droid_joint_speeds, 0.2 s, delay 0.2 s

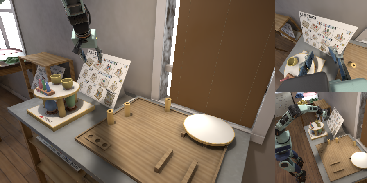R joints 46 48 71 110 -67 24 21, 621 156 299, 50 39 -77, 61 -79 -1, 66. Torso joints 426. Base. Camera 52 -542 539, 73 52 -44, 59 -81 2

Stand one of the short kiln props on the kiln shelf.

[-0.02, 0.02, -0.30, -0.29, -0.09, -0.01, 0.22, 0.53, 0.003, 0.000, 0.000, 0.00]
